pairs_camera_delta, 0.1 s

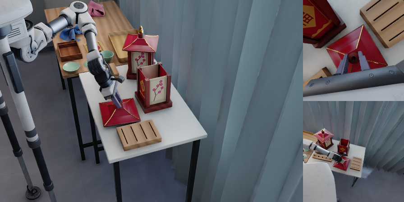R -156 9 1592, 40 73 56, -6 63 -77, 29. Camera 1090, 1 -77 -63

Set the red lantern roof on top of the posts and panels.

position x=+0 y=-9 z=-7 rotation rx=+0.0 ry=+0.0 rz=+0.0 grip=-29
